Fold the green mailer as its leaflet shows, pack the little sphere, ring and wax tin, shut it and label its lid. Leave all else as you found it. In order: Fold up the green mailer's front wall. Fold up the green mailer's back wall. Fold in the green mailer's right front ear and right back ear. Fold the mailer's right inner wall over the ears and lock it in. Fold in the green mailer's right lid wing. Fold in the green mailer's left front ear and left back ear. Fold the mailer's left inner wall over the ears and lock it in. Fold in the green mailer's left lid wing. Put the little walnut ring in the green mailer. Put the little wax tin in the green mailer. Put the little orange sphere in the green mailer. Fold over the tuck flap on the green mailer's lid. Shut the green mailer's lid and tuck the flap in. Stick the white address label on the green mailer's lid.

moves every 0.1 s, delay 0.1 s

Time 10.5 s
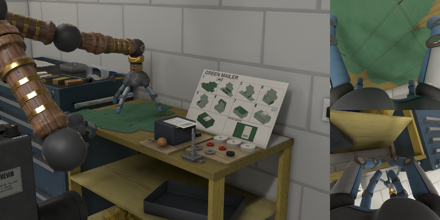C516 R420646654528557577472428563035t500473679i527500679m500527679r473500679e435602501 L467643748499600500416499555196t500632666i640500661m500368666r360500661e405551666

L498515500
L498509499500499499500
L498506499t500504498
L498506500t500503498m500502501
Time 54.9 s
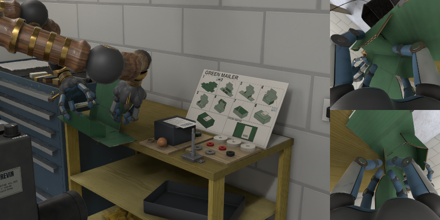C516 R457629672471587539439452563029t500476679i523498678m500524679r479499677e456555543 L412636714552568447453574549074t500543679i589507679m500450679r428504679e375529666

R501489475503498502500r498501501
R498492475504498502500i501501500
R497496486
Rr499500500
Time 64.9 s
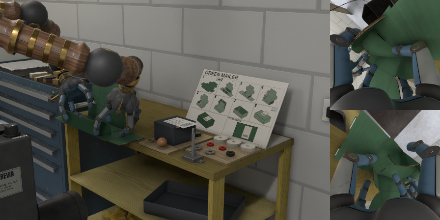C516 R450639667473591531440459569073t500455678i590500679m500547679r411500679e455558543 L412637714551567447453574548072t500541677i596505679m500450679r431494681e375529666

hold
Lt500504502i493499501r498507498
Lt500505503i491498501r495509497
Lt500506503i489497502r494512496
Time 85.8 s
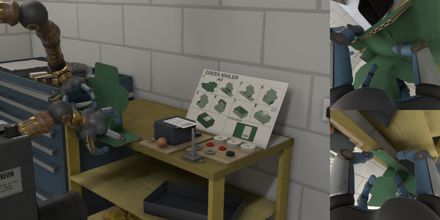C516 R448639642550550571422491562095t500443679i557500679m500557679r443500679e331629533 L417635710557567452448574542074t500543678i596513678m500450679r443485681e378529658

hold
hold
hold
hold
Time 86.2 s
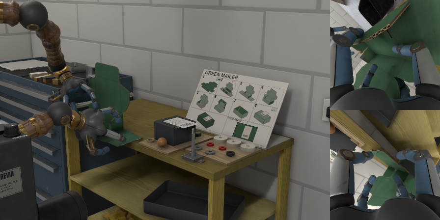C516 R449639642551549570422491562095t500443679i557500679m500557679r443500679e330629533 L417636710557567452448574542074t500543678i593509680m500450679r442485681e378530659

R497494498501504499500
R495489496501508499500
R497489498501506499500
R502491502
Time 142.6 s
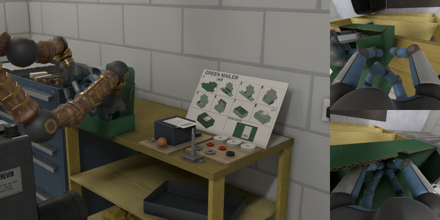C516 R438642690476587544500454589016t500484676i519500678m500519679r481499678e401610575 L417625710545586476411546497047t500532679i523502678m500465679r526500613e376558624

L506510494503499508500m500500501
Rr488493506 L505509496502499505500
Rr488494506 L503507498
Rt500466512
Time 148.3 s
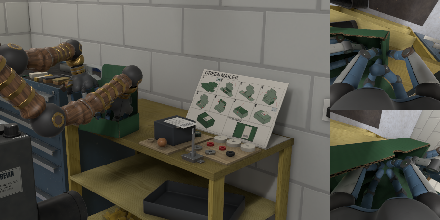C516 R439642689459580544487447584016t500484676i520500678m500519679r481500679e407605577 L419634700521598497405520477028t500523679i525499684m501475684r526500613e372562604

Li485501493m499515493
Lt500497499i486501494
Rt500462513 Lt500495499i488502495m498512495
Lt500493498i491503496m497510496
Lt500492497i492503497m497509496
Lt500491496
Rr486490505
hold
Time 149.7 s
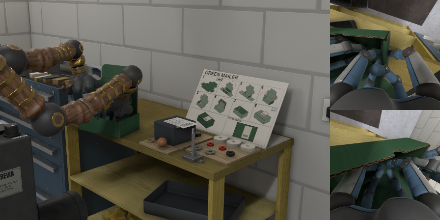C516 R439642689459580544486447584016t500484676i520500678m500519679r481500679e407605577 L419635700520598498405519477025t500523678i521499682m501479682r526500613e372563604

L497512501t500493499
L497511502499499499500
L497510502498499497500
L497509503497500496500
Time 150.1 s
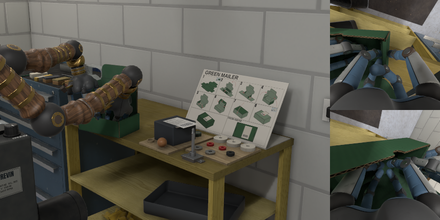C516 R439642689459580544486447584016t500484676i520500678m500519679r481500679e407605577 L419635700522598497405520477024t500521678i521497682m502478682r526500613e372563604

L497508503497500496500
L497507502498499498500
Rr485489505
L498507502
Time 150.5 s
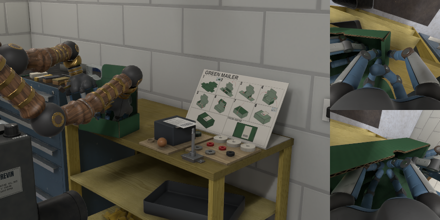C516 R439642689459580544486447584016t500484676i520500678m500519679r481500679e407605577 L419635700527596493406525476024t500521678i522497683m502477683r526500613e373563605

hold
hold
L498505502499499499500
L497503502499499498500
L497501502499500498500e503494502
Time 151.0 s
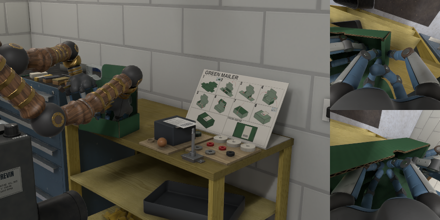C516 R439642689459580544486447584016t500484676i520500678m500519679r480500679e407605577 L419635700528596492406525475024t500521678i522497683m502477683r526500613e373562606

L497499502498500498500
L497497502498499497500
L497495502t500502500
L498496502499500499500t500502500
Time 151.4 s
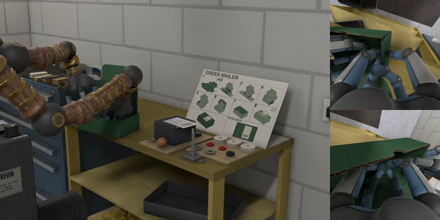C516 R439642689459580544487447584016t500484676i520500678m500519679r480500679e407605577 L419634700532594490407528475025t500521679i522497683m502477683r526500613e374561606

Lt500501499
Lt500498498m496508497
L497500502t500496497m496507497
Lt500493497i508500500m500492500
Lt500492497m500492500
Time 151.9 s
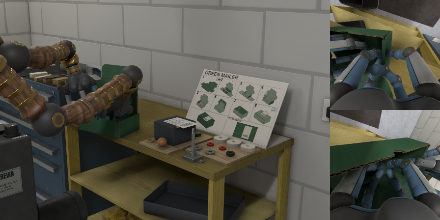C516 R439642689459580544486447584016t500484676i520500678m500519679r480500679e407605577 L419633700532594489408529475025t500523678i521499683m501479682r526500613e374560607

Lt500491498i508501500m500492500
Lt500494500i508503500m498492500
R494521499 Lt500498501i508505500m496492500
Lt500503502i510507501m495491500
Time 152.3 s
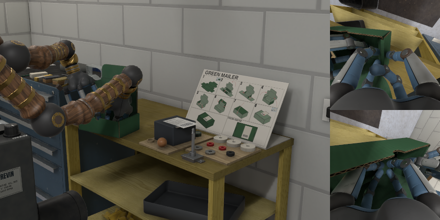C516 R439642689459580544486447584016t500484676i520500678m500519679r480500679e407605577 L418633701532594489408529475029t500517678i531497682m503469682r526500613e374560607

Lt500507502i510507502m495491501
hold
Rr485490506 Lt500504500i493496501m503504501
Li492492500
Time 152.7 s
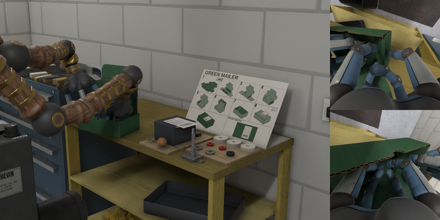C516 R439642689459580544486447584016t500484676i520500678m500519679r480500679e407605577 L418633701532594489408529475044t500523680i541503684m497460683r526500613e374560607

Lt500499499i492489500
Li489492498m501505499
Li489498497m501506498
L500503501501500500500i497505499m501508498
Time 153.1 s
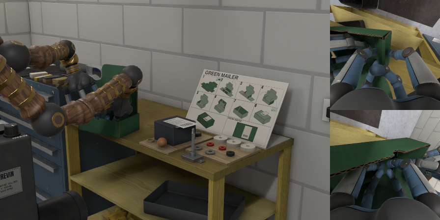C516 R439642689459580544486447584016t500484676i520500678m500519679r480500679e407605577 L418633701532594489408529475039t500523679i531491684m502464684r526500613e374560607

L502507499503500504500i503512499m500510497
L503510498506501509500t500499500i508513500
L504511498506501510500i508513499m499505498
L503510499505501508500t500499500i510511500m498499500
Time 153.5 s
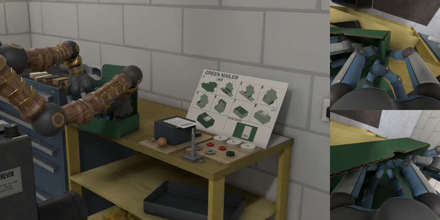C516 R439642689459580544486447584016t500484676i520500678m500519679r480500679e407605577 L419635700524597495405522477031t500522679i533501683m502472681r526500613e373562605

L501508499t500498499i507505500m497493502
L500506500501500501500t500497499i502497502m497487504
L499503501500500500500
L497501502499501499500t500501501i492490501m501500500
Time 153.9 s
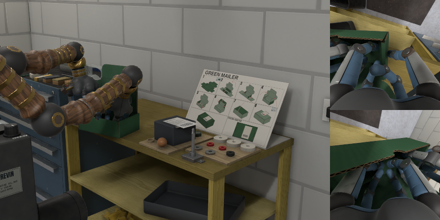C516 R439642689459580544486447584016t500484676i520500678m500519679r480500679e407605577 L419637700519598498404518478037t500521678i541505684m500464684r526500613e371564604

L496500503499500498500t500503501i491487500
L496500504499500498500i490487499
L495500504499500498500t500501500i487491496m501508498
L495500504i492501497m500511497
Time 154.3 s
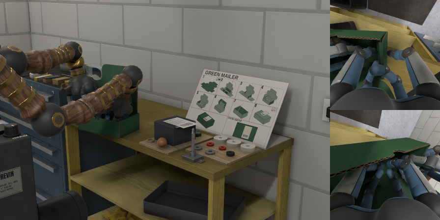C516 R439642689459580544487447584016t500484676i520500678m500519679r480500679e407605577 L418637701521598497404520479041t500523679i533490685m503463684r526500613e372564604

L494499504499500499500i497512498m498514495
L494499503t500499500i504513499m496515494
L495500503i508513500m494515494
Li509513500m491513494
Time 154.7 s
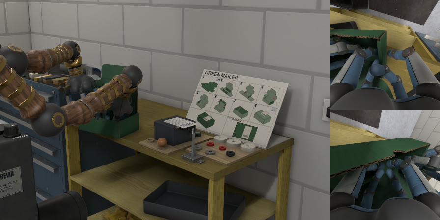C516 R439642689458580544487447584016t500484676i520500678m500519679r480500679e407605577 L417636702523597496405521479036t500523679i532494683m504468683r526500613e372564605

Li507513501m489512495
Li503513501m487511495
hold
L494501505e503496502
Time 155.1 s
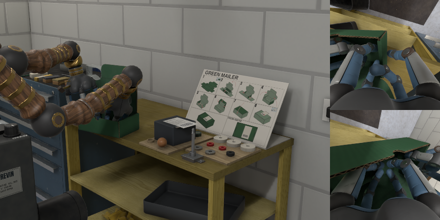C516 R439642689458580544487447584016t500484676i520500678m500519679r480500679e407605577 L417636701523597495405521479035t500522679i540503684m502468683r526500613e372564605

L493501506
Rr484490506 L493501506
L493500505
L493500505
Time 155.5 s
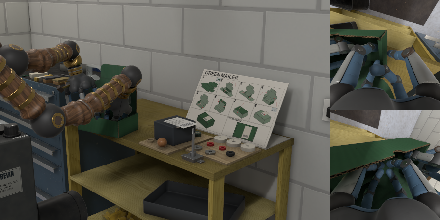C516 R438642690458579544486447584016t500484676i520500678m500519679r480500679e407606577 L416635702523597495405521479035t500522679i541504684m502468682r526500613e372563606

Rt500461512 L493499505
L493498505
L494498505
hold
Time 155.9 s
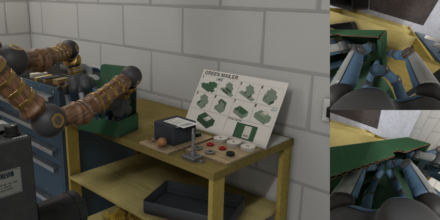C516 R438642690458579544487447583016t500484676i520500678m500519679r481500679e406606577 L416635702523597495405521479036t500522679i543504685m501467683r526500613e372563605

hold
hold
Lt500512500i505500501m500491500r496500513
Rt500460512 Li507500500m500492499r494500515
Rr484489506 Lt500510500i508500500m500492499r494500515
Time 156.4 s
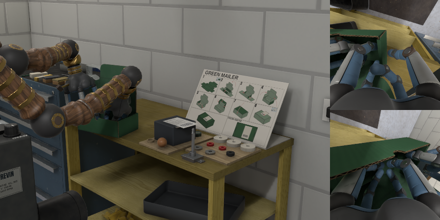C516 R438642690458579544487446583016t500484676i520500678m500519679r481500679e406606577 L415634703522597495405521479045t500528679i546503686m502464683r525500619e373563606

Rt500460513 Li505502499m498492499r493500515
Rr483489507 Li500505498m496490500r492500514
Li494507498m494488501r491500514
Li488509498m496492502r490500514
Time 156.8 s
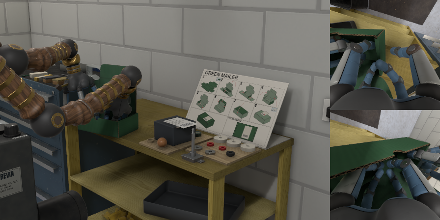C516 R438642690458579544487447583016t500483676i520500678m500519679r481500679e407606577 L415634703523597496405521478062t500534679i552502685m500453682r516500638e373563606

Li487510498m501501501r489500513
Li488509499m503505501r489500513
Li488508498m503506500r488500512
Rr483490506 Li487507498r487499512
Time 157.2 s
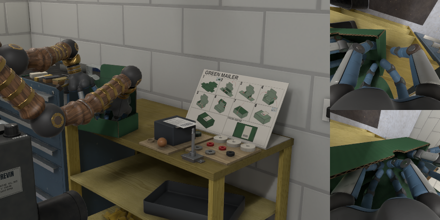C516 R438642690458579544487446583016t500483676i520500678m500519679r481500679e407606577 L415634703523597496405521478064t500534679i548506686m500451684r505500651e373563606

Li486505497m501502500r487499512
Li486504496
L497505503499501499500i490503497r487499512
L497505503498501497500i494502497r487499511
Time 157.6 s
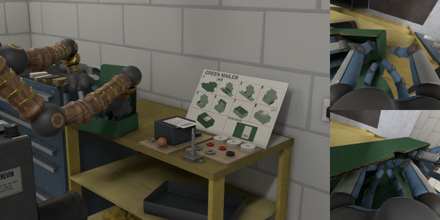C516 R438642690458579544487446583016t500484676i520500678m500519679r481500679e407606577 L415634703523597496405522478061t500534679i546506686m501454683r502500653e373563605

Rr482490506 L497506503498500497500i497501498
L498506503498500497500
L498506503497500497500
L498506502497500497500
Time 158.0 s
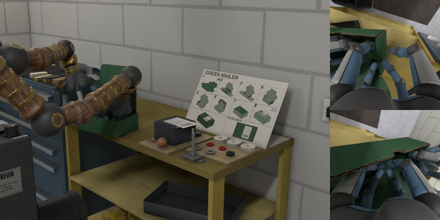C516 R438642690458579544487446583016t500484676i520500678m500519679r480500679e407606577 L415634703529595493406526477061t500534679i548504686m501454684r501498654e373563607

Li497501499r486501510
Rt500461512 Li496501499r485501509
Rt500461512 L500502501500501500500i493503499r485501509
Rt500461512 Li491504498r485501508
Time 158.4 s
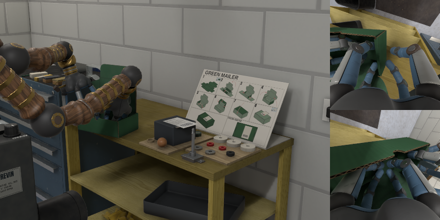C516 R438642690458579544487447583016t500484676i520500678m500519679r480500679e407606577 L414635703531595490407528477061t500534679i548503685m501454684r481499670e373562608

Rt500461513 Li489505498r488500506
R500501500500500500500r482489507 L500502501500500500500i488506497r491500505
Li488506497r494500504
Li488505497
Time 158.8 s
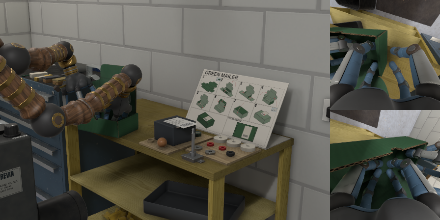C516 R438639691458579545486446583025t500475681i520500678m500519679r472493682e407606577 L415635703531594489407528477061t500534679i546506685m501454684r467500677e373562608

Rt500471507r492495502 L497501501i488503497
Rt500473507r494496501 Li488501497
Rt500475507r496497501 Li489500497
Rt500477507r497497501 L496503502502500500500i490500497
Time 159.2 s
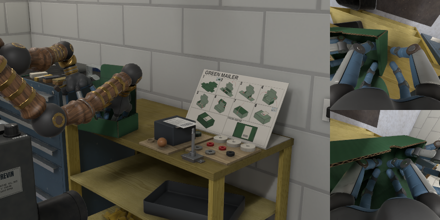C516 R438639691458579545486446583025t500475681i520500678m500519679r472493682e407606577 L415635703531594489407528477061t500534679i545505685m501454684r465500679e373562608

R499511497t500479506r499498500 L494504503502501501500i491499497
Rt500481506r501499499
Rt500482506r503500499 L497503503501500500500i490504497
Rt500483506r504501499 Li490508497
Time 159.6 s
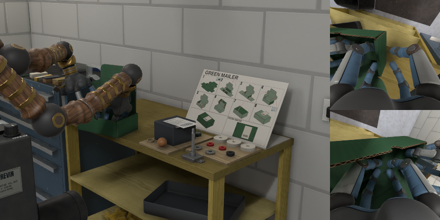C516 R438640691458579545486446583024t500476680i520500678m500519679r473494681e407606577 L414635703530595491407528478061t500534679i546501685m501454684r465500679e373563607

Rt500484506r504502499 Li490510498
R499510499t500485505r504505498 L500503500502500501500t500496500i483498495m499517496r505500500
R499512499t500485505r504505498 L508504495506501504500t500495500i483497494m499518495r506500500
R499514499t500485506 L514507492509501507500t500494500m499516496r506500500
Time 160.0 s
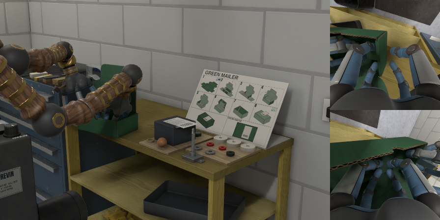C516 R438640690458579544487446583021t500479679i520500678m500519679r478497680e407606577 L415635703530595492407528478053t500532679i542502684m501460682r467500679e373563607

R499513499t500484507 L513510492508500509500t500494500m499505498r506500500
R499512500t500483508 L508510495507500508500t500495500m499500499r506500500
L504511498505500506500t500498499i496501499m499504498r504500498
L503511498503499504500t500487493i480501490m500522490r520500489
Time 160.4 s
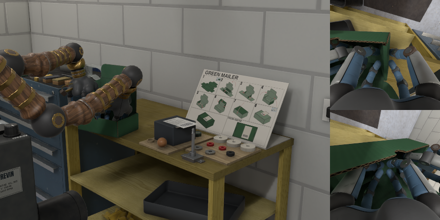C516 R439642690458579544487446583017t500483677i520500678m500519679r480500679e407606577 L419638700518598503404518481038t500527679i530499679m500470679r473501680e370567601

Lt500476485i465501479m500537478r534499477
Rt500481509 L501506498t500470481i459502472m499541472r540498471
L501505498499501499500i468505478m496533477r538497473e502496500
Rt500480509r501500500 L503501498499501498500t500478485i482504488m497522485r529495479
